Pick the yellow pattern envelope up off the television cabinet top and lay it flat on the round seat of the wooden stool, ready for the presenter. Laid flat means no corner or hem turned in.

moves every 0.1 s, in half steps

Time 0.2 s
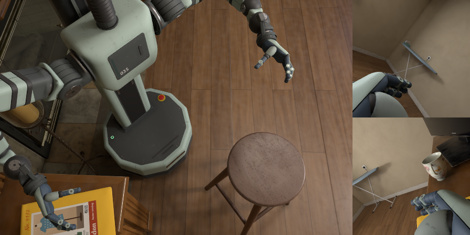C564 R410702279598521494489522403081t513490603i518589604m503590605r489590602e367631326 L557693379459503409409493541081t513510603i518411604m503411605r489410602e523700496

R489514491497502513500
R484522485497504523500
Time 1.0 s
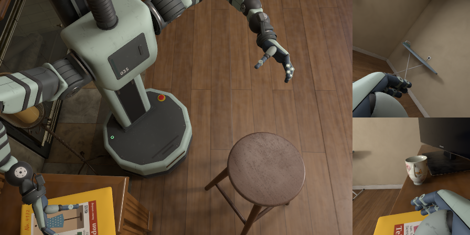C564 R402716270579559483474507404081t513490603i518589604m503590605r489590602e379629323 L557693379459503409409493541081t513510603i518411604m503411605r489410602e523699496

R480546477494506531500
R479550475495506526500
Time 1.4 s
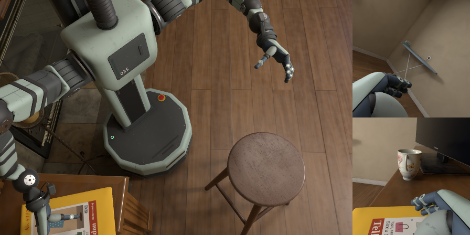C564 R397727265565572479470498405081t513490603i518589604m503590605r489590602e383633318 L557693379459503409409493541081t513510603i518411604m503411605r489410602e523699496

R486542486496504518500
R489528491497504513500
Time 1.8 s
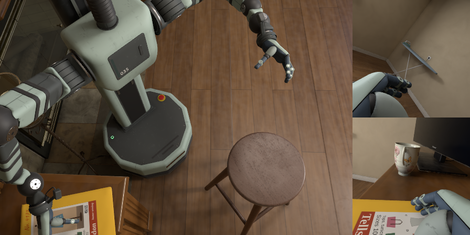C564 R395732263560577477469495405081t513490603i518589604m503590605r489590602e385636314 L557693379459503409409493541081t513510603i518411604m503411605r489410602e523700496

R499498502
hold
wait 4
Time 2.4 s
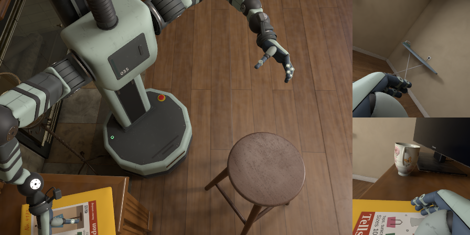C564 R395732263560577476469495405081t513490603i518589604m503590605r489590602e385636314 L557693379459503409409493541081t513510603i518411604m503411605r489410602e523700496

R499504502
R499508502
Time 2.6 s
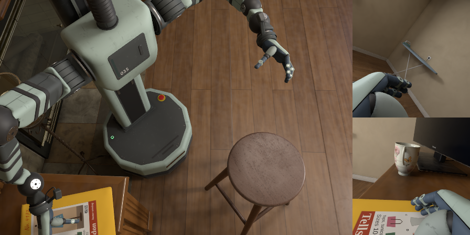C564 R395733263560577476469495405081t513490603i518589604m503590605r489590602e385637314 L557693379459503409409493541081t513510603i518411604m503411605r489410602e523700496

R497512500
R497512500
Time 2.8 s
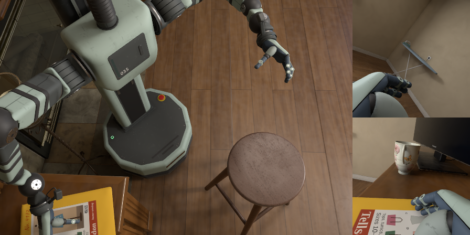C564 R395734263560577476469495405081t513490603i518589604m503590605r489590602e385638314 L557693379459503409409493541081t513510603i518411604m503411605r489410602e523700496

R499510502
R499510502
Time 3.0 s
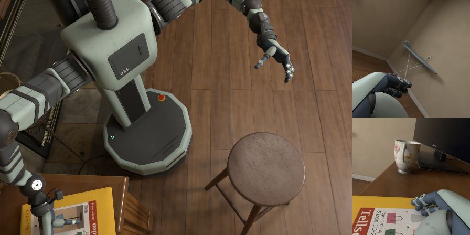C564 R395735263560577476469495405081t513490603i518589604m503590605r489590602e384639313 L557693379459503409409493541081t513510603i518411604m503411605r489410602e523700496

R499510502
R499512502
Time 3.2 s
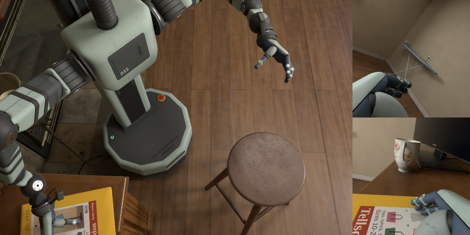C564 R395736263560577476469495405081t513490603i518589604m503590605r490590602e384640312 L557693379459503409409493541081t513510603i518411604m503411605r489410602e523700496

R499500502
hold
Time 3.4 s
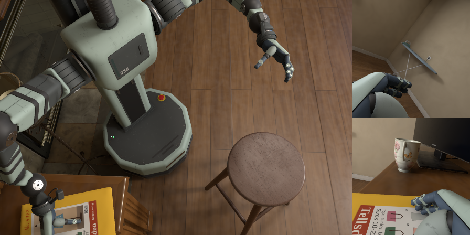C564 R395736263559577476469495405081t513490603i518589604m503590605r490591602e383640312 L557693379459503409409493541081t513510603i518411604m503411605r489410602e523699496

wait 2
R499498502
hold
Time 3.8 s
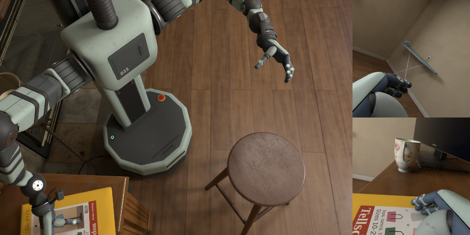C564 R395736263560577476469495405081t513490603i518589604m503590605r490590602e384640312 L557693379459503409409493541081t513510603i518411604m503411605r489410602e523700496

Rr499499500
R499500502
hold
R499502504
R502502507
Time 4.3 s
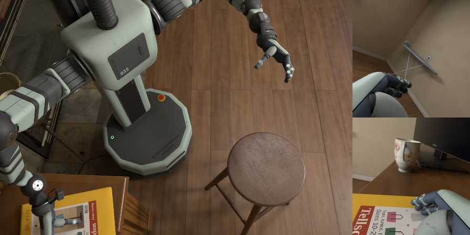C564 R395736263560577476469495405081t513490603i518589604m503590605r490590602e383640312 L557693379459503409409493541081t513510603i518411604m503411605r489410602e523700496

R504502514
R508502522
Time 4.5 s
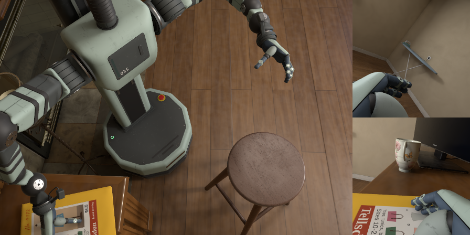C564 R396736264559577476469495405081t513490603i518589604m503590605r490592601e383640312 L557693379459503409409493541081t513510603i518411604m503411605r489410602e523700496

R512500530r499498501
R516500535r499497502
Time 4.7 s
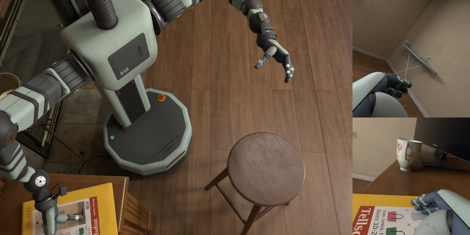C564 R397736267559577476469495405081t513490603i518589604m503590605r490592601e383639313 L557693379459503409409493541081t513510603i518411604m503411605r489410602e523700496

R516502538
R516502541
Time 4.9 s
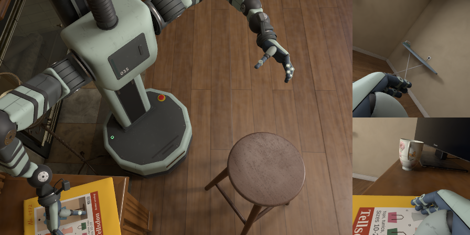C564 R399736270559577476469494405081t513490603i518589604m503590605r490593602e383639313 L557693379459503409409493541081t513510603i518411604m503411605r489410602e523700496

R518502542r499495501
R516502541
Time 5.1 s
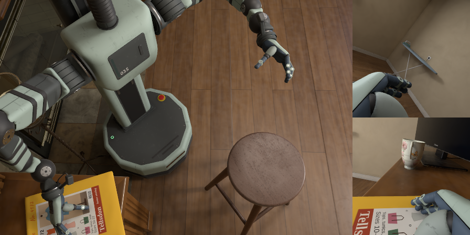C564 R401736275559577476469494405081t513490603i518589604m503590605r490592602e382639313 L557693379459503409409493541081t513510603i518411604m503411605r489410602e523700496

R514502537r498495501
R512502533
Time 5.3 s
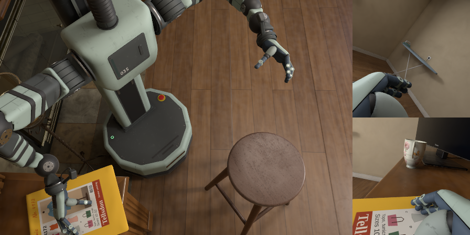C564 R402736278559577476469494405081t513490603i518589604m503590605r490591602e380639313 L557693379459503409409493541081t513510603i518411604m503411605r489410602e523699496

R509502525
R505502517
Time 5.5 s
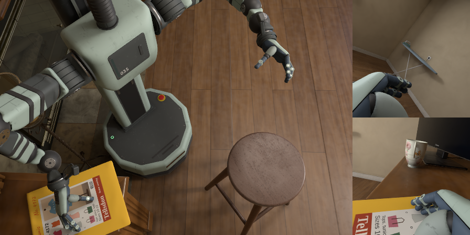C564 R404736281559577476469494405081t513490603i518589604m503590605r490591602e379640313 L557693379459503409409493541081t513510603i518411604m503411605r489410602e523699496

R503502510
Rr498495502
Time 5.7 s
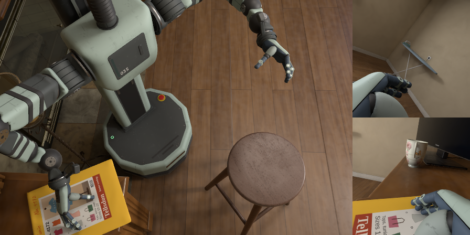C564 R404736282559577476469494405081t513490603i518589604m503590605r490591602e378640313 L557693379459503409409493541081t513510603i518411604m503411605r489410602e523699496

hold
hold
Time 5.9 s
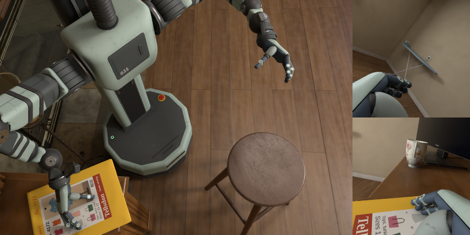C564 R404736282559577476469494405081t513490603i518589604m503590605r490591602e378640313 L557693379459503409409493541081t513510603i518411604m503411605r489410602e523699496

R498482499 L481502492502506491500t500498501i500502501m500502500r500502500
R498460496 L461506482504510482500t500495501i500505501m500506500r500506500
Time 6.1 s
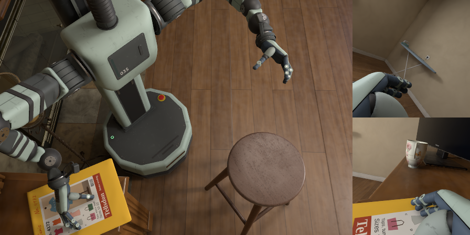C564 R404734282559577476469495405081t513490603i518589604m503590605r488587603e379639314 L554693378457506410410497543081t513509604i518412605m503411605r489411602e523699496

R496438486r500499500 L444510474503516477500t500492501i500508501m500509500r500509500
R491426475r501503499 L437512470504518472500t500490500i500510500m500510500r500510500
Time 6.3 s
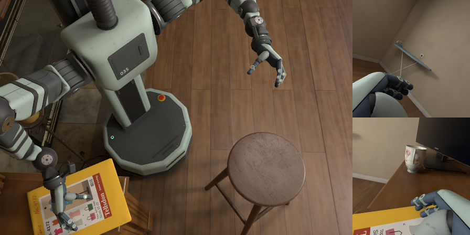C564 R404727280560577477469495405081t513490603i518589604m503590605r488587603e385632318 L548695375452511413413504548074t513504605i518418606m503417605r489417602e524698495

R489420463 L429512467504520470500t500489500i500510500m500511500r500511500
R485420455r501503499 L425514466505520468500t500489500i500511500m500511500r500511500
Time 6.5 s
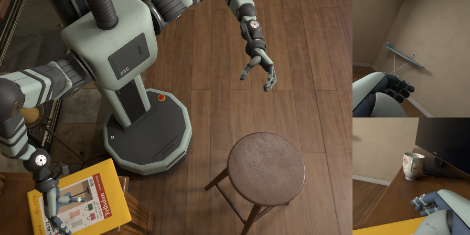C564 R403721277560577476469495405081t513489603i518589604m503590605r489589603e392625324 L543696373449516416416511553064t513499604i518423605m503422605r490422602e526695494

R482424445 L422514466502520468500t500489500i500511500m500511500r500511500
R482428440 L421516468502520468500t500488500i500511500m500511500r500511500
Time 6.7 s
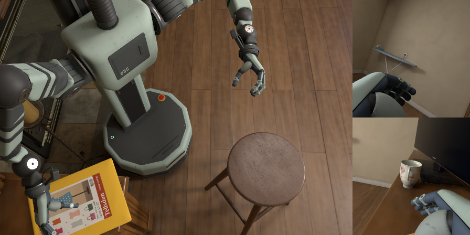C564 R401713271560577476469495405081t513489603i518589604m503590605r489590602e398621329 L535698369445523420422519559051t513493604i518430605m503429605r490429602e529690492

R481434437 L420518470500520467500t500495500i500502500m500501500r500505500
R481438437 L420518470499520469500t501482497i500508499m500505499r500505500
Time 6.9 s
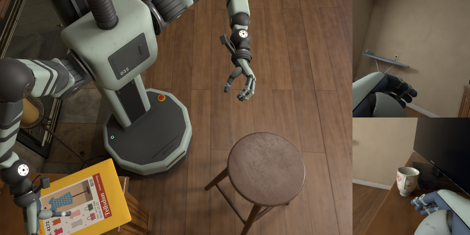C564 R399704263560577476469495405081t513489603i518589604m503590605r490590602e400620332 L524701365442532425431530566040t513486604i518434605m503433605r490435602e533684488

R482446440 L417518470496520469500t500501500i500502500m500502500r500502500
R482452445 L414520470496520469500t500499500i500503500m500504500r500502500
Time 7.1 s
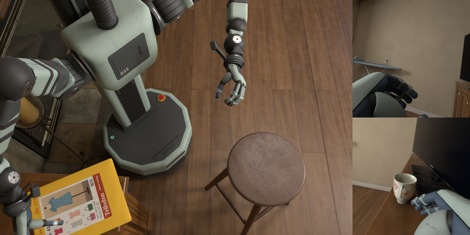C564 R397699257560577477469495405081t513489603i518589604m503590605r490590602e400619333 L516703362441537429440538570032t513481604i518438605m503436605r490436602e538676481

R483460451 L413522472495520468500t500491498i500507499m500504499
R486466456e494508488 L413522472494522469500t500501500i500501500m500501500
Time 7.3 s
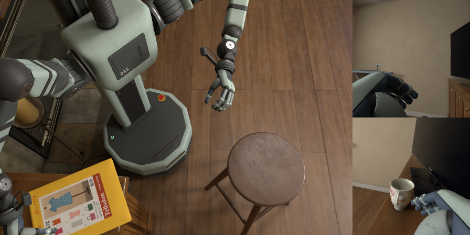C564 R395694251560577477469495405081t513489603i518589604m503590605r490590602e399619332 L506706359440543432450546573026t513478603i518441605m503438605r490437602e541671472

R489472463e496508486 L411524471492522471500i500499500
R490478471e494508488 L411526471491520470500
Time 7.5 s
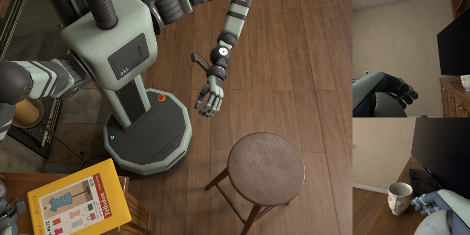C564 R395692248560577477469495405081t513489603i518589604m503590605r490590602e399620331 L500708357440546435459551575029t513480604i518440605m503438605r490437602e545669461

R492486484 L410526472491520470500
L407526472491520470500
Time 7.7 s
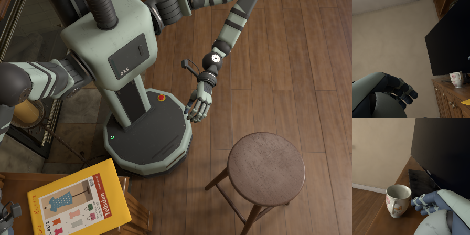C564 R394691246560577476469495405081t513489603i518589604m503590605r490590602e398621330 L488711353441552439473559576033t513483604i518438605m503437605r490437602e547670450

L406528474489520469500
L406528474488520470500
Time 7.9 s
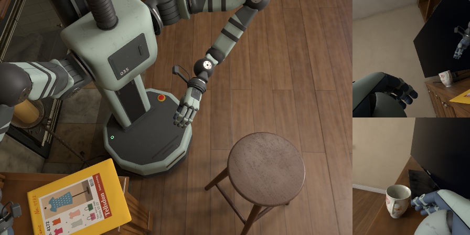C564 R394691246560577476469495405081t513489603i518589604m503590605r490590602e398621330 L478715350442556441486564575033t513483604i518438605m503437605r490437602e547672438

R500498503500498500500 L406528474488518470500
L403530474486518469500
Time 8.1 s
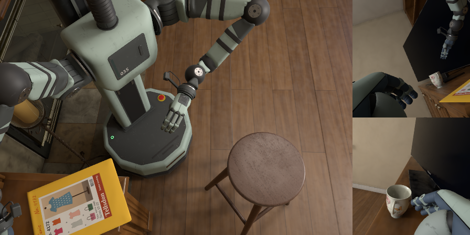C564 R394691246560577477469495405081t513489603i518589604m503590605r490590602e398621330 L468718347445560442498568573033t513483604i518438605m503437605r490437602e546675426

L405530476485516470500
L408528478487516472500
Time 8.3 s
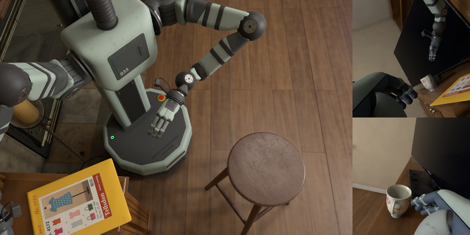C564 R394691246560577477469495405081t513489603i518589604m503590605r490590602e398621330 L458721344448563442509572569033t513483604i518438605m503437605r490437602e542680415

L415526481487514474500
L423524485486512476500
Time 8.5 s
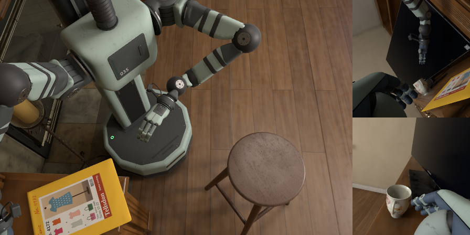C564 R394691246560577477469495405081t513489603i518589604m503590605r490590602e398621330 L449724342451565442520574565033t513483604i518438605m503437605r490437602e538684406

L433522488488510480500
L442518490489508481500
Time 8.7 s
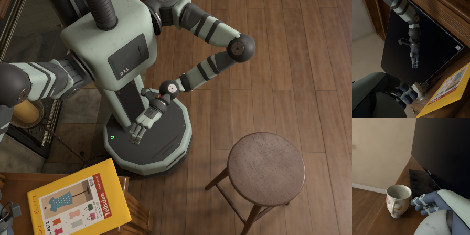C564 R394691246560577477469495405081t513489603i518589604m503590605r490590602e398621330 L444726341453565441526574562033t513483604i518438605m503437605r490437602e533687400

L451514492491506485500
L461512495493506489500
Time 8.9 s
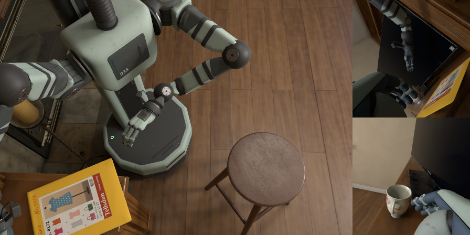C564 R394691246560577477469495405081t513489603i518589604m503590605r490590602e398621330 L438728339455566440532575558033t513483604i518438605m503437605r490437602e530689395

L478508498496504492500
hold
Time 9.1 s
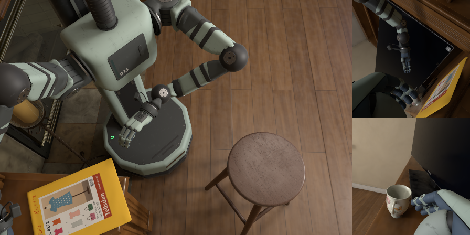C564 R394691246560577477469495405081t513489603i518589604m503590605r490590602e398621330 L436729339456567439535575557033t513483604i518438605m503437605r490437602e528690393

L500498503
hold
hold
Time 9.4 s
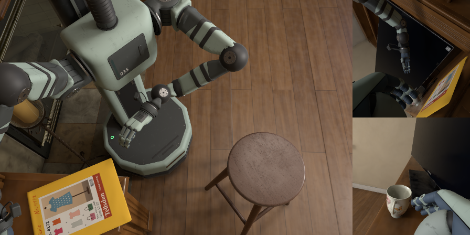C564 R394691246560577477469495405081t513489603i518589604m503590605r490590602e398621330 L436729339456567440535574557033t513483604i518438605m503437605r490437602e528690393

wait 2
R502498504 L499498504
hold
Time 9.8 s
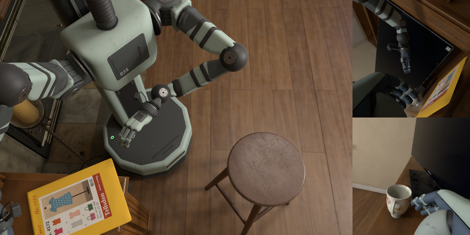C564 R394691246560577477469495405081t513489603i518589604m503590605r490590602e398620330 L436729339456567440535574557033t513483604i518438605m503437605r490437602e528690393

hold
hold
L486514502496500502500
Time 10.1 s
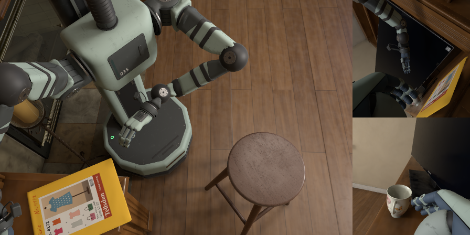C564 R394691246560577477469495405081t513489603i518589604m503590605r490590602e398620331 L436729339456567439535574557033t513483604i518438605m503437605r490437602e528690393

L471532498492500504500
L458544492488500506500
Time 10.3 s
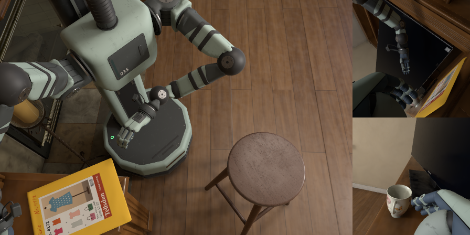C564 R394691246560577477469495405081t513489603i518589604m503590605r490590602e398620331 L433732339455564438534576555033t513483604i518438605m503437605r490437602e525696392

L454544487485498506500
L457538476482496506500
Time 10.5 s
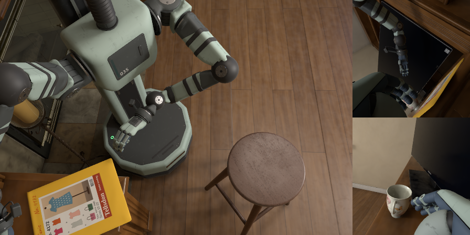C564 R394691246560577477469495405081t513489603i518589604m503590605r490590602e398620331 L428736337454560435532580551033t513483604i518438605m503437605r490437602e520705391

L465526467481494508500t500499500i500501500m500501500r500502500
L472514465483492509500t500496500i500505500m500505500r500505500
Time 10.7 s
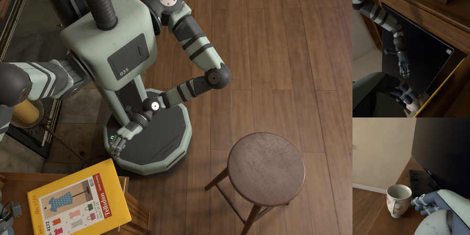C564 R394691246560577477469495405081t513489603i518589604m503590605r490590602e398620331 L424739333454555430529584546033t513483604i518438605m503437605r490437602e514712390

L479506468484492508500t500492500i500508500m500508500r500505500
L484502475488494506500t500496500i500504500m500505500r500505500
